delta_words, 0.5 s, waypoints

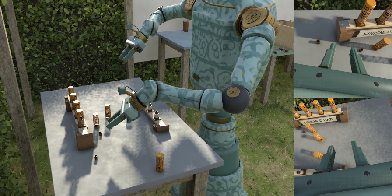R -121 439 1369, -65 65 -40, -52 2 86, 38. L -140 554 924, -77 64 -1, -2 0 100, 32. Base. Camera 661, 0 44 90, 100 0 0

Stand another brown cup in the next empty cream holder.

R right 0 L left 49 down 48 near 77 ccw 9 tipleft 2 B500500500
